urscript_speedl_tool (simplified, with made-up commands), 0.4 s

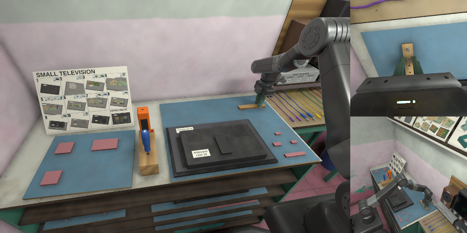R 480 599 804, 0 100 0, 16 0 -99, 21. Base. Camera 637, 0 66 75, 100 0 0

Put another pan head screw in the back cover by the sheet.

speedl(in_tool([-0.001, -0.001, 0.000, 0.01, 0.00, 0.00]), a=5)
rq_move(255)
set_base([0.000, 0.000, 0.000])
